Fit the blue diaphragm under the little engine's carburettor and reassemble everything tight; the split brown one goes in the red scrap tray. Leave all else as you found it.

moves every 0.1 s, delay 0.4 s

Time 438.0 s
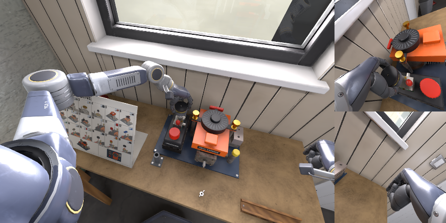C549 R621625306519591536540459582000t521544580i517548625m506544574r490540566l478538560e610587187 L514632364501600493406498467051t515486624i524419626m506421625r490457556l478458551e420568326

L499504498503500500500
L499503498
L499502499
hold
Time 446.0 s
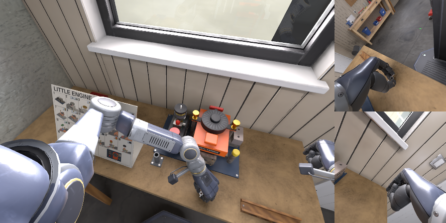C549 R621625306519591536540459582000t521544580i517548625m506544574r490540566l478538560e610587187 L533671285500600500433500574008t516466625i524442625m507444625r490460562l479460555e448593326

L499489500l500499498
L499485499m500506497
L499485499r499499499l500499499
L499491499i498506498
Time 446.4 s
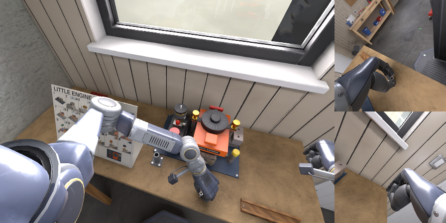C549 R621625306519591536540459582000t521544580i517548625m506544574r490540566l478538560e610587187 L533670285500600500433500574007t516466625i524443625m506444626r490460559l479460553e447593326

L499497500
Lt500488496r500498499
hold
hold
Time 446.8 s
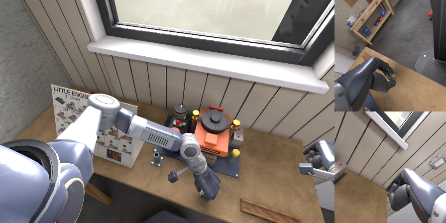C549 R621625306519591536540459582000t521544580i517548625m506544574r490540566l478538560e610587187 L533665285500600500433500574007t516466624i524443625m506444625r490459557l478459551e447590327

R488498502500498500500 L498489504500499500500
R477496505500496500500 L497477509500498500500e493484506
R464494510499493500500 L495465514500497500500
R454493513499491500500 L494456519500496500500
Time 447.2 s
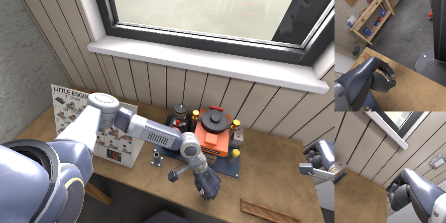C549 R621625306519591536540459582000t521544580i517548625m506544574r490540566l478538560e610587187 L533664285500600500433500574007t516466624i523442625m506444625r490457556l478458551e447590327

R450493514499490500500 L493452522500495500500e483473506
R449493514499490500500e511504530 L493451524500494500500e483473504
R449493514499490500500 L493454527500494500500e483476502
R449492514499490500500 L492457531500493500500e483479500
